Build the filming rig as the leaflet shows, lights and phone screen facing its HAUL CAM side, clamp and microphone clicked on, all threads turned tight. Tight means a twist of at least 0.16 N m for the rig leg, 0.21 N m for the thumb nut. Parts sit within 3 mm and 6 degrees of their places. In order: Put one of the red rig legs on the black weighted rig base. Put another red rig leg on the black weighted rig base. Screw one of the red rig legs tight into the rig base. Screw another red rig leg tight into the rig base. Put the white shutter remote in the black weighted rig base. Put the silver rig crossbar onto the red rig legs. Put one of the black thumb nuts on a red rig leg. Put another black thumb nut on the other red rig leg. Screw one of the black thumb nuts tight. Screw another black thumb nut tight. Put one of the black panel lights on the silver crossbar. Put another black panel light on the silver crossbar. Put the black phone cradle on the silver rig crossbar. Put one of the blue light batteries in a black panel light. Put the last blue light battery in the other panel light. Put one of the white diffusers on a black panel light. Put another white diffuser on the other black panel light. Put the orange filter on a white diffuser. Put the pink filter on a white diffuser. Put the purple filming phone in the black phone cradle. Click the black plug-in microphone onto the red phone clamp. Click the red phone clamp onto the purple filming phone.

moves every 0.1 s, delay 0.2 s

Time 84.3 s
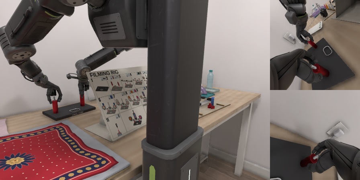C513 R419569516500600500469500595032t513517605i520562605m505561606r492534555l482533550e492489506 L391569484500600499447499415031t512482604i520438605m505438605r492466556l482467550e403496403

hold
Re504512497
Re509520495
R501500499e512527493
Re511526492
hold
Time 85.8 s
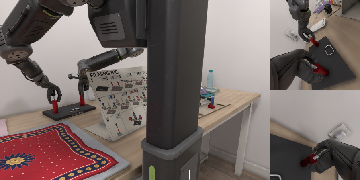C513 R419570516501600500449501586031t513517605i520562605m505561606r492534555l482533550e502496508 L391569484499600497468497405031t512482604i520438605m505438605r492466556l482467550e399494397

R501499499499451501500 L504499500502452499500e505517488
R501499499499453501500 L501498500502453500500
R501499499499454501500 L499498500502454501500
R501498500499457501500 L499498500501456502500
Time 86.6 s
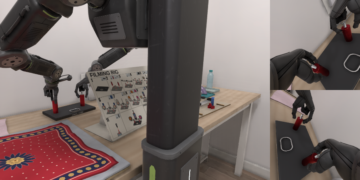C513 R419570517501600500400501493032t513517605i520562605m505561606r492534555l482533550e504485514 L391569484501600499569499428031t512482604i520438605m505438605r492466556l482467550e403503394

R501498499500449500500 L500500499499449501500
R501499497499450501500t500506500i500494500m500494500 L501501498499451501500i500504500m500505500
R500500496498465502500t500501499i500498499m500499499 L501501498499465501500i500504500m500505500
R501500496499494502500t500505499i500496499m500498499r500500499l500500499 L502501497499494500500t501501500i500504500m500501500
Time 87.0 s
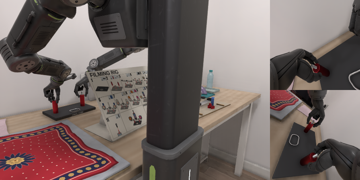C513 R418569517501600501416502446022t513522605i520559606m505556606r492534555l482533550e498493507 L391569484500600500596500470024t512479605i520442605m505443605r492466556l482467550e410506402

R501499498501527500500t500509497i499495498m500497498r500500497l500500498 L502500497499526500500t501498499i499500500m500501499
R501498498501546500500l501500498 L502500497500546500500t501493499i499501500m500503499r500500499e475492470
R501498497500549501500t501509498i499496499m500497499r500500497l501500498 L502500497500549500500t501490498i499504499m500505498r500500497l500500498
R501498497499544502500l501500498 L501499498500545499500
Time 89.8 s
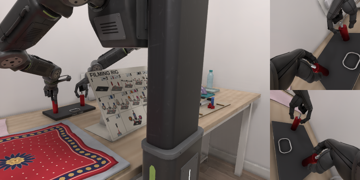C513 R419570516501600499400501503031t512517604i520561605m505561605r491534553l482533548e504486514 L392569483501600500561499421028t514480604i520440605m505438606r492466549l482466544e403503393

R501499499499453500500t500505500i500496500m500495500r500500502l500500501 L501500499499453501500t498497500i500504500m500506499
R501499498499447501500t500505500m500495500 L501500499499447501500t499497500m500506499r500500505l500501505
R501499496498457502500t500504500i500496500m500495500 L502500498499458500500t500499500i500501500m500505500
R501499496499480502500t500504500i500501500m500496500 L502500497499480500500t501497500m500501500
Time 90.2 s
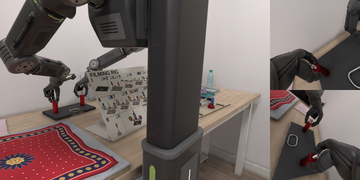C513 R418570517502600501409502459024t512521604i520559605m505557605r492534555l482533550e500493508 L391569484500600500590500457023t512478604i520442605m505442605r492466555l482467549e410507401

R502499498501515500500t500503499i500499500m500499499 L501500497499514500500t502492499i499502500m500502499r500500498l500500498e492497492
R502499498501541499500t501509498i500498500m500498499r500500498l500500498 L501499498499540500500t502491498i499503499m500503498l501500498
R502498498501550500500t501510497i500496499m500498498 L501499498500550500500t501494499i499504500m500504499r500500497l501500498
R501498496500547502500i499495499m500496499r500500497l501500498 L501499498500548500500t499494498i500505499l501500498
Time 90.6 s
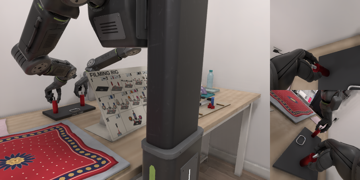C513 R418570517501600500417501445022t512522605i520558605m505555605r492534555l482533550e500494508 L391569484500600500596500472022t513477605i520442605m505443605r492466554l482467549e410507401

R501498496499542502500i499494499m500495499l501500498e508479513 L501499498500543500500t497493498r500500498
R501498495499540502500t505507499i499495499m500496499r500500498 L501500498500541499500r500500498l500500498
R501498495499541501500t508508499m500497499r500500498l500500498 L501499498500542499500m501505498r500500498l500500498e482481490
R500498495500543501500 L501500497500544499500t496493498r500500498
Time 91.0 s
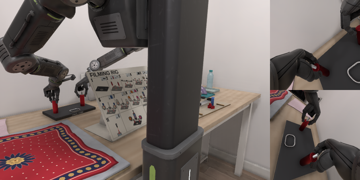C513 R419570517501600500400501495018t508524603i520557605m505553605r492533552l483533547e505487513 L392569484499600499568500427021t515476604i520443605m504443605r492466552l483467547e404504393

R500498496500546501500t509508499r500500498l500500498 L500499497500546499500t495493498r500500498l500499498
R499498498501548502500 L500499497500547499500
R499498498501550502500t509509498m500494498r500501498l500501498e489521484 L499498498501548499500r500499498
R499498498501552501500 L497498498501550499500
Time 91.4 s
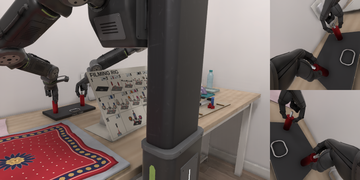C513 R419570516501600498409502542020t510523604i520557605m505556606r492533550l482533545e508493512 L392570484500600498525498403020t515475604i520444605m505442605r492466549l482467544e398496392

R499498497501555500500 L498498499501554499500
R498498497501552500500t505506499i499498500m500498500 L499498499502551498500t496497499i500502500m500505499
R498498497501536500500t501502500i500499500m499500500 L501498499502537498500t499499500i500501500m500501500
Rt501499500i500501500m500502500 L503498499t501500500i500501500m500498500
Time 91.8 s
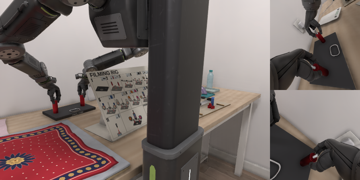C513 R419570517500600498448502585019t510523604i520557605m506553605r492534548l482534543e501499505 L391570483498600497469497405020t515476604i520443605m505442605r492466548l482466544e401497398

Rt501499500i500502500m500502500 Lt500500499i500499500m500497500
Rt501499500i500503500m501502500 Lt499501500i500498500m500497500
Rt501498500i500503500m500502500 Lt499502500i500497500m500497500
R500499499501500500500t501496500i500503500m500504500 Lm500499500
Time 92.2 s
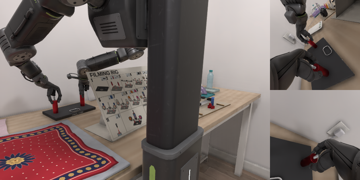C513 R419570516500600499469501595024t509521605i520558605m505557606r492534548l482534543e498500503 L391569483500600499447499415024t515477604i521442606m505440606r492466548l482466544e403497402

Ri500501500 Lt500501500
Rt501498500r500500502l500500501 L501499499500499500500t499502500r500500502l500500501
R501499500500487500500t502499500r500499503l500499503 L501499499500487500500t499503501i499500500r500501505l500501503
R501499500500470500500t502500500e516491515 L500499499500469501500
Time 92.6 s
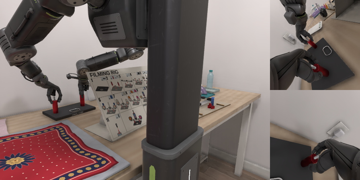C513 R418570516500600499469500595031t510517605i520561605m505561606r492534548l482534543e498500503 L391569483500600499447499415027t515479604i521440606m505438606r492466548l482466544e403497402

R501499500500455500500l500499504 L501500498500455501500t499502500l501502503
R501499499500449501500r500500502 L503499498501450500500i500499500r500500502l500500503e485491477
R502499499500448501500t501500500l500500502 L505499498502449499500e495504481
R502499500500449501500r500500502l501500501 L504498500502450499500t499500500r500500502l500499502e504516486
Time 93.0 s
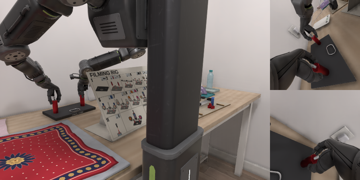C513 R418570516501600500440501580031t512517605i520561605m505561606r492533551l482532548e504497508 L391570483498600498478497402030t514482605i520439606m505438606r492467553l482468548e399495395

R502499499499449501500r500500502l500500501 L502498500502449500500
R501498499499451501500t500503500i500498500m500497500r500500502l500500501 L499498501502450501500t499498500i500503500
R500497501500464502500t500506500i500495500m500494500e489475507 L499498500502462501500t500495500i500506500
Rm500494500 L499498500i500506500
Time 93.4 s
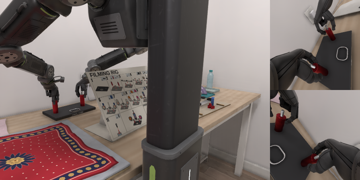C513 R419570516501600499404501527030t512518605i520560605m505560606r492533554l482532549e507490513 L392570483501600499540499408031t513482604i520439606m505438606r492467555l482467550e400501391

R500497502t500505500i500495500m500494499 Lt500496500
Rt500505499i500498500m500497499 Lt500496500i500501499
Rt500517495i499493498m500493497r500501499l500501499 Lt500496499i499505499m500503499
R500499499500501500500t502528489i498488496m499488495r500500497l501500498 L500500499499501500500t501488497i499509498m500507498r499499498l500500498
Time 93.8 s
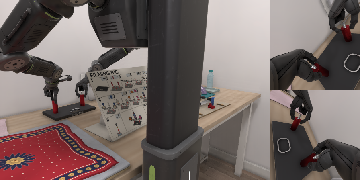C513 R418570516499600500401499510022t514520605i520556606m505555606r492533555l482532550e505486514 L392569484500600500556500417024t513478605i520443606m505438606r492467555l482467550e403503391

R500499498500509500500t502531487i498486495m499486494l501500498 L500500499500509500500t502481493i498513496m500511496r500500497
R500499498500519499500t502531486i498485494m499485493r500500498l501500498 L500500499500519500500t502481493i498514496
R500498499500527500500i498485495r500500498l500500498 L500499498500528500500t502480493i498514496m500509497r500500498l501500498
R500498499500532500500r500500498l500500498 L501499499500531500500t500480493r500500498
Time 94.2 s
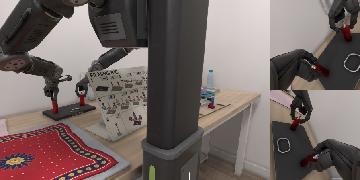C513 R419570516500600500401500515019t513523604i520555605m505554605r492533552l483533548e506487514 L392569484500600500552500415019t513475604i521444606m505442604r492466553l482467548e402503391

R500498500501533501500t506531487r500500498l500500498 L501499499500532500500t499477491i497515495m500509497r500500498l501500498
R500498500501532501500t507529488i498488496m500486494r499500498 L501499499500531500500t498475489i497517494m500511496r500500498l500500498
R500498501501524501500t509527489i498489496m500487494r499501498l500501498 L501499499501523500500t498473488i497518494m500512496r500500498
Rt510524491i498491497m501488495 Lt497473488i497519493r500499498l500500498e497492506
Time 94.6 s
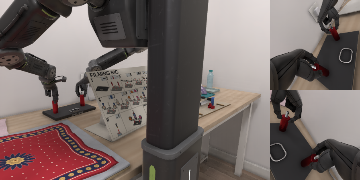C513 R418570516500600499414500551018t507523604i521553605m504554605r492533550l482533545e507494511 L391569483500600499516499401018t517474604i520444606m505443604r492467550l483467546e399498391

Rt512522493i498493498m501490496r500501499 L501499499500506500500t495473488m500511496l500499498
R501498500t512521494i498494498r500501499l500501499
Rt512520494m499491496
Rt512519495i498495498m499492497r500501499 Lt493473488r499499499l500499499
